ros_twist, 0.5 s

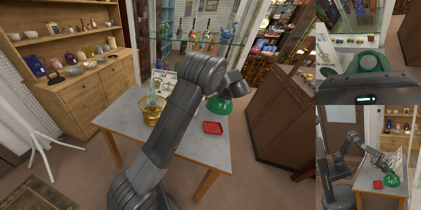R 381 -684 201, 64 -45 -62, -58 -82 -1, 57. Camera -89 -34 643, 73 -28 -62, -36 -93 0

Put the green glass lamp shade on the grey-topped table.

twist: {linear: {x: 0.051, y: -0.011, z: -0.132}, angular: {x: 0.00, y: 0.01, z: -0.11}}
gripper: {position: 0.046}
